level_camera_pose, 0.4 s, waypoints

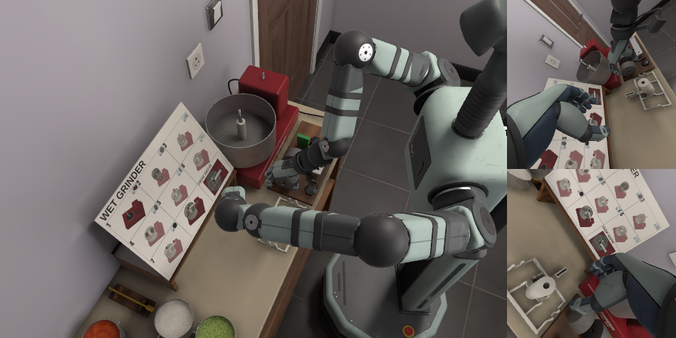R 47 1087 658, 1 100 0, -97 0 26, 60, tips 13 3 104, 17 75 105, 4 76 105, -10 76 102. L -69 939 495, -1 100 1, 9 1 -100, 45, tips 12 -11 104, 18 -68 106, 3 -68 105, -10 -69 102. Base. Camera 2085, -3 83 55, 100 4 0
R512772415501600500403500526060t500500500i500500500m500500500r500500500 L483735374499600501509501400045t500500500i500500500m500500500r500500500 B500500500

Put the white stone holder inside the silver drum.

R516785405500600500402500518060 Lm501500500
